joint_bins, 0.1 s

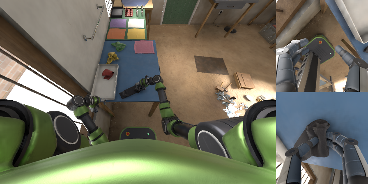R joints -8 8 87 60 -74 104, 545 -12 781, 9 38 -92, -20 -90 -39, 14, tips 0 -17 145, 12 14 146, -12 14 146. L joints 36 -19 132 41 -102 112, 329 312 842, 0 0 -100, 71 -71 0, 65, tips 0 42 146, 12 -41 147, -12 -41 147. Torso joints 589. Base. Head 0 63. Camera 95 1 1575, 45 0 -89, 0 -100 0

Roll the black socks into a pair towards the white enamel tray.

124 130 132 118 124 135 18 128 128 128 128 128 128 128 128 128 128 128 128 128 128 128 133 128 128 128 128 128 128 128 128 128 128 128 128 128 128 128
